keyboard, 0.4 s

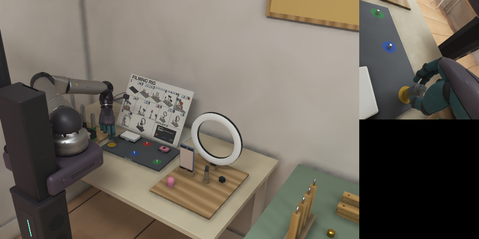R -323 968 1628, 0 100 0, 17 0 -99, 27, tips 14 26 124, 24 68 125, 6 67 125, -10 40 63, -21 39 55. Base. Camera 1781, 1 47 88, 100 -2 0

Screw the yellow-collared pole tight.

> w1 q49 x1 thumb 1 0 0 index 0 -1 0 middle 1 1 0 ring 0 0 2 little 0 0 3
